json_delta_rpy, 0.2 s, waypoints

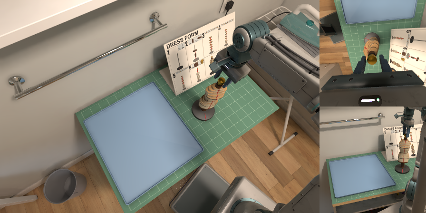R 493 -287 312, 1 0 -100, 97 -23 1, 39. Camera 432 135 893, 26 -29 -92, -74 -68 1

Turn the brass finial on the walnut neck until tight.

{"arm": {"position": {"x": 0.2, "y": 0.4, "z": 0.3}, "rotation": {"roll": 0.0, "pitch": 0.0, "yaw": 0.2}}}
